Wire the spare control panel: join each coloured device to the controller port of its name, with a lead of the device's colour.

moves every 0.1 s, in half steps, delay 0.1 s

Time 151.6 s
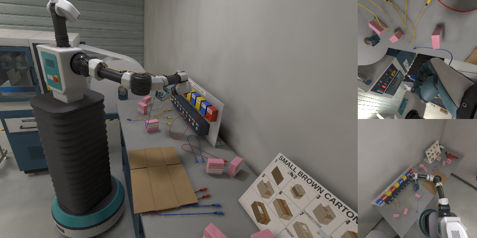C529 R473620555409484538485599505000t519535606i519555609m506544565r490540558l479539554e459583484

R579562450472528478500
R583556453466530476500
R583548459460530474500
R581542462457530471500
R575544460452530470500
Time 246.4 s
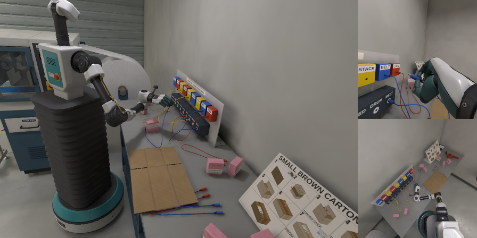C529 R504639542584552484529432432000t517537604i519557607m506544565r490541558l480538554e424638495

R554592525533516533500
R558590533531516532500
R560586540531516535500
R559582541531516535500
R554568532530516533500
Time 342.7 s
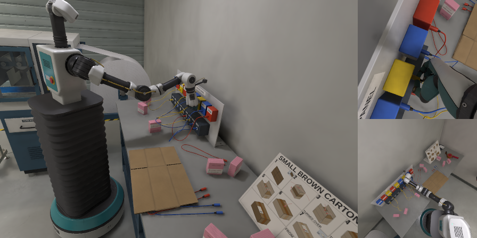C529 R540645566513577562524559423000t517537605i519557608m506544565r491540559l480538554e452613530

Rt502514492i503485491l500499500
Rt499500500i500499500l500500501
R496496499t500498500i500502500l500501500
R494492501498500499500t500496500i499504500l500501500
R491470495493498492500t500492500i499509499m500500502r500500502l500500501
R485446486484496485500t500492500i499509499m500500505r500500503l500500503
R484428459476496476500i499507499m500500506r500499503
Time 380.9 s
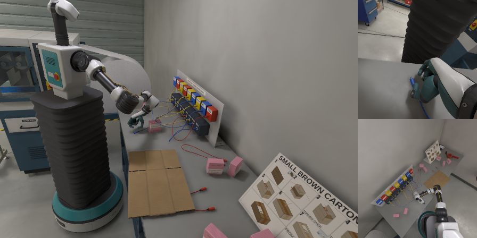C529 R441686541499595469400501503013t517527607i517567608m507543574r490540566l479539560e440613490

R496492499498508503500
R497490495495518503500
R513498493497518500500
R529508495501512498500
R524508499
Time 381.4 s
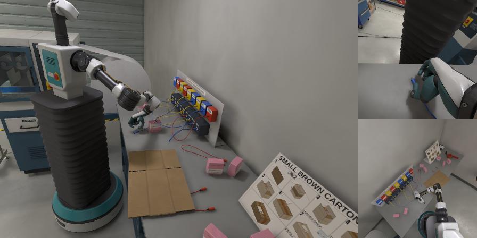C529 R443685540495595468401500513013t517527607i517567608m507543574r490540566l479539560e443608489

hold
hold
hold
hold
R492514504503492500500t499495500i499504500
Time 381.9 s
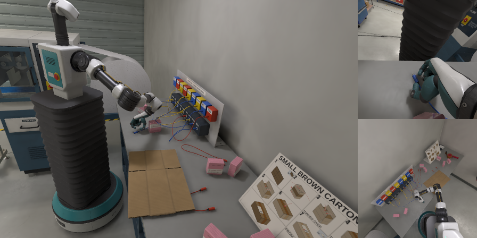C529 R445686540495595469401500514013t517527607i517567608m507543574r490540566l479539560e443608490

R486530505503486500500
R483534505501488498500
R488526503
R490520503i500501500
R492516504
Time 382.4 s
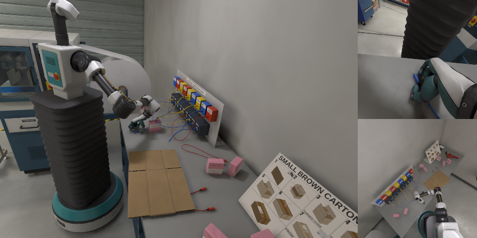C529 R443693540498595469400500507019t516522607i517571608m507543574r490540566l479539560e436621490

R495510503
R496506502
hold
hold
Rt500505500i500495500
hold
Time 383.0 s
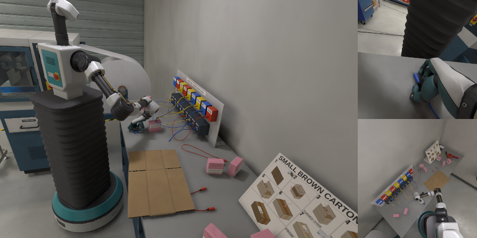C529 R442695541498595470400501507020t517522606i517571607m507543574r490540566l479539560e433625491

hold
Ri500496501
Ri501496501
Rt500502501i501496501
Rt500503500i500495500
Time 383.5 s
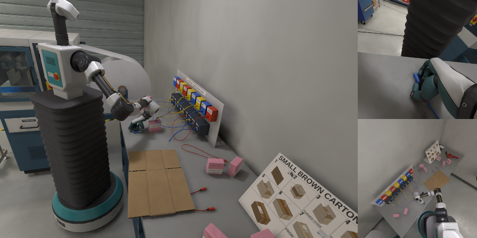C529 R442695541498595470400501507012t517527606i518565608m507543574r490540566l479539560e433625491

Rt500504500i500495500
Rt500504500i500495500
Rt500501501i501495501
Rt501509496i502492495m499500499r500500499l500500499
Rt502520490i504483488m500500497r500500497l500500497
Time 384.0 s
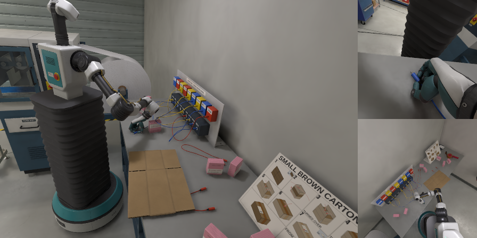C529 R442695541498595470400500507006t518530606i518559608m507543574r490540566l479539560e433625491

Rt503527483i505478482
Rt503523487i504481486m500500497r500500497l501500497
Rt503520490i504481489m500500497r500500497l501501497
Rt502515493i503484491m500500497
Rt502514493i503485491m500500497r500500497l500500498
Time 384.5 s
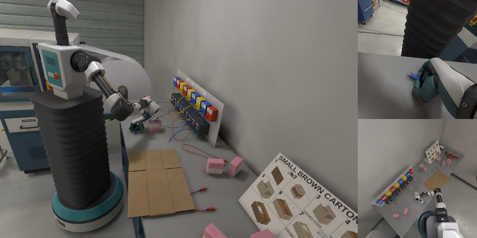C529 R442696540498595470400500507000t518536604i519556606m506543570r490540562l479539556e433625491

Rt503517490i504482488m500500497l500500498
Rt503520488i504480486m500500497r500501497l500500498
Rt504522486i505478484m500500497l500501498
Rt504525483i506476481r500501498
Rm500501498r499501498l500501499
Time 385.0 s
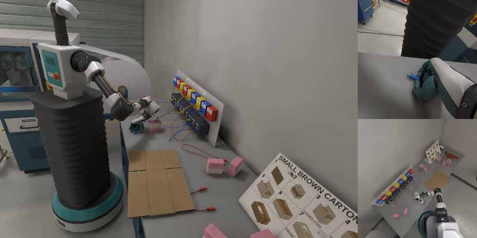C529 R442696540498595470400500507000t518535605i519556607m507543565r490541558l479540552e433625491

Rl500501499
Rt504524484m500501499r499501499
hold
Rr500501500l501499501
Rm500501500l502496503
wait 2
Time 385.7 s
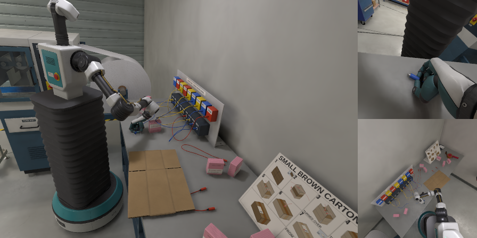C529 R442696540498595470400500507000t518536605i519556607m507545563r490543556l479540552e433625491

hold
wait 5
R496486499494514501500
R494470498488528503500
R499444514483540505500
R503424538482546506500
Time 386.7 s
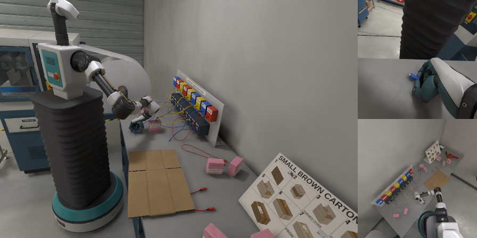C529 R441693540494594466401500516000t517536605i519556607m507545563r490543557l479538553e436620490

R512410560484546508500
R517404572487540507500
R524404577492534507500
R525404575495530506500
R524404573494530508500
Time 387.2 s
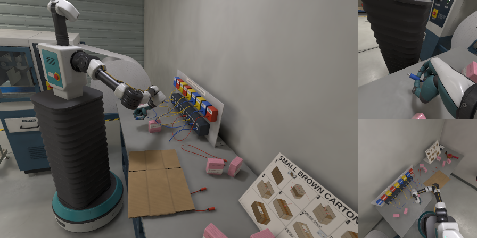C529 R444671554476589460414499550000t517536605i519556607m507545563r490543557l479538553e446608495

R524404573494532508500
R523406571494534508500
R524406570492534507500
R526404571494536508500
R526406571494536508500
